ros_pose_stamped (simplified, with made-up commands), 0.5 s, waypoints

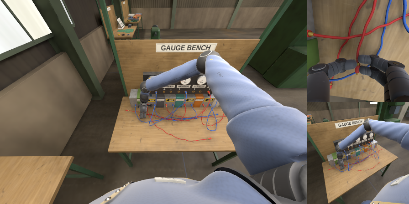R 746 15 42, 1 16 -99, -100 -1 -1, 3, tips 0 -14 158, 15 9 158, -15 14 160. Base. Camera 138 -15 883, 67 -9 -74, -14 -99 0
pose: {position: {x: 0.7459, y: 0.0150, z: 0.0416}, orientation: {x: -0.708, y: 0.702, z: 0.052, w: 0.059}}
gripper: {position: 0.0033}
thumb: {thumb_x: 0.0000, thumb_y: -0.0143, thumb_z: 0.1585}
index: {index_x: 0.0152, index_y: 0.0090, index_z: 0.1583}
middle: {middle_x: -0.0152, middle_y: 0.0140, middle_z: 0.1597}
base: {forward: 0.0000, left: 0.0000, turn_left: 0.000}

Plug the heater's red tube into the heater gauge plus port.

pose: {position: {x: 0.7409, y: 0.0157, z: 0.0666}, orientation: {x: -0.723, y: 0.691, z: -0.013, w: -0.003}}
gripper: {position: 0.0000}
thumb: {thumb_x: 0.0000, thumb_y: -0.0048, thumb_z: 0.1524}
index: {index_x: 0.0152, index_y: 0.0050, index_z: 0.1556}
middle: {middle_x: -0.0152, middle_y: 0.0050, middle_z: 0.1555}
base: {forward: -0.0001, left: -0.0001, turn_left: -0.001}
